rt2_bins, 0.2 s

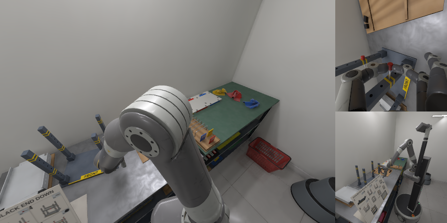R 480 368 143, 62 17 -76, -76 -11 -64, 7, tips 0 -18 158, 30 95 176, 0 12 161, -30 94 176. Base. Camera 23 138 806, 75 -17 -64, -22 -97 0

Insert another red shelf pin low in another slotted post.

0 126 140 128 128 128 128 255 128 128 128 128 128 128 128 128 128 128 128 128 128 128 128
